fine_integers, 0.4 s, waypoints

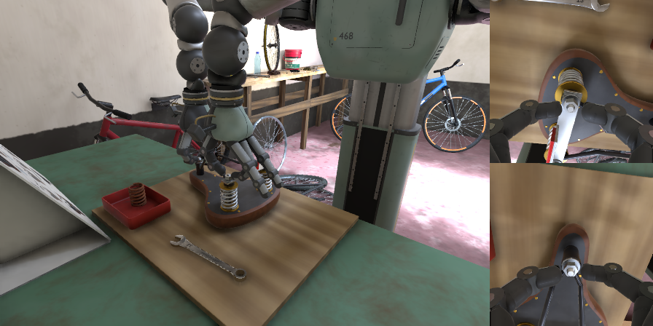R 458 -270 86, 1 -1 -100, -99 -17 -1, 18, tips 0 -19 128, 23 102 130, 0 17 130, -23 102 129. L 527 -102 118, -1 -1 -100, 5 -100 1, 18, tips 0 19 128, 23 -102 129, 0 -17 130, -23 -102 130. Base. Camera 891 248 368, -70 -59 -40, -65 76 0
45779,-27033,8574,24009,-20260,154,1757,0,-1863,12826,2303,10178,12955,0,1664,13017,-2303,10158,12949,52663,-10247,11816,31275,725,-170,1816,0,1914,12842,2303,-10242,12900,0,-1671,12979,-2303,-10165,12993,0,0,0

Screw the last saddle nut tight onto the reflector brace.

45777,-26975,8577,27305,-15565,85,734,0,-1299,12897,2303,10268,12863,0,1120,13038,-2303,10310,12899,52753,-10305,11764,29070,11521,-106,808,0,1333,12885,2303,-10267,12938,0,-1135,13087,-2303,-10293,12869,5,5,3
